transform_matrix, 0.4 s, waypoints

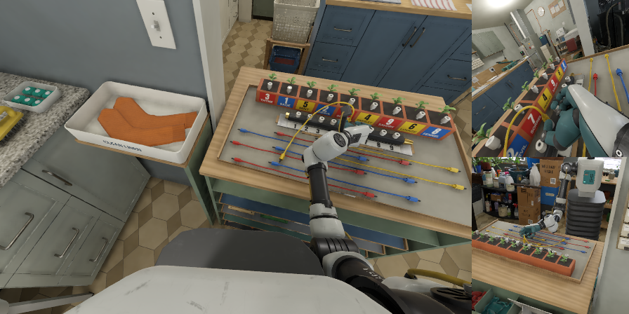R 588 -389 81, 89 -14 -44, -14 -99 3, 12, tips 17 27 106, 17 66 108, 6 43 74, -10 40 65, -21 39 58. Base. Head 3 57. Camera 70 0 632, 53 3 -85, 6 -100 0
matrix: 0.442 -0.144 0.885 0.588 -0.033 -0.989 -0.144 -0.389 0.896 0.035 -0.442 0.081; gripper: 0.012; thumb: 0.017 0.027 0.106; index: 0.017 0.066 0.108; middle: 0.006 0.043 0.074; ring: -0.010 0.040 0.065; little: -0.021 0.039 0.058
base: 0.000 0.000 0.000
head: 0.057 0.994

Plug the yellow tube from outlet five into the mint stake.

matrix: 0.457 0.172 0.873 0.544 0.197 -0.976 0.089 -0.367 0.868 0.132 -0.480 0.094; gripper: 0.011; thumb: 0.017 0.028 0.106; index: 0.017 0.065 0.108; middle: 0.006 0.042 0.073; ring: -0.010 0.040 0.066; little: -0.021 0.039 0.059
